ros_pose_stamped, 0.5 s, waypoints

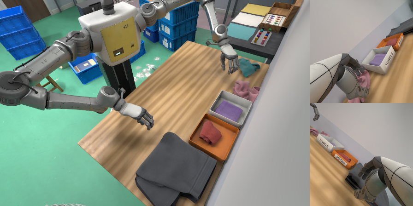R 579 -196 926, 36 16 -92, 84 37 39, 39, tips 14 23 134, 25 79 136, 7 79 136, -11 79 132. L 623 410 937, 29 -11 -95, -89 33 -31, 44, tips 14 -21 134, 25 -81 136, 6 -81 135, -12 -82 132. Base. Camera 955 -396 1601, -51 36 -78, 64 76 -7
right_pose: {position: {x: 0.5788, y: -0.1961, z: 0.9262}, orientation: {x: 0.534, y: 0.821, z: 0.169, w: 0.109}}
right_gripper: {position: 0.0394}
right_thumb: {thumb_x: 0.0140, thumb_y: 0.0230, thumb_z: 0.1343}
right_index: {index_x: 0.0252, index_y: 0.0785, index_z: 0.1356}
right_middle: {middle_x: 0.0068, middle_y: 0.0786, middle_z: 0.1356}
right_ring: {ring_x: -0.0113, ring_y: 0.0795, ring_z: 0.1315}
left_pose: {position: {x: 0.6231, y: 0.4099, z: 0.9368}, orientation: {x: -0.565, y: 0.810, z: -0.129, w: 0.090}}
left_gripper: {position: 0.0444}
left_thumb: {thumb_x: 0.0136, thumb_y: -0.0206, thumb_z: 0.1345}
left_index: {index_x: 0.0252, index_y: -0.0810, index_z: 0.1355}
left_middle: {middle_x: 0.0064, middle_y: -0.0813, middle_z: 0.1354}
left_ring: {ring_x: -0.0117, ring_y: -0.0817, ring_z: 0.1317}
base: {forward: 0.0000, left: 0.0000, turn_left: 0.000}

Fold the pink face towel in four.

right_pose: {position: {x: 0.5788, y: -0.1962, z: 0.9262}, orientation: {x: 0.534, y: 0.821, z: 0.169, w: 0.109}}
right_gripper: {position: 0.0396}
right_thumb: {thumb_x: 0.0146, thumb_y: 0.0233, thumb_z: 0.1344}
left_pose: {position: {x: 0.6239, y: 0.5144, z: 0.9125}, orientation: {x: -0.768, y: 0.624, z: -0.094, w: 0.109}}
left_gripper: {position: 0.0445}
left_thumb: {thumb_x: 0.0138, thumb_y: -0.0211, thumb_z: 0.1345}
left_index: {index_x: 0.0253, index_y: -0.0800, index_z: 0.1355}
left_middle: {middle_x: 0.0064, middle_y: -0.0809, middle_z: 0.1354}
left_ring: {ring_x: -0.0116, ring_y: -0.0814, ring_z: 0.1317}
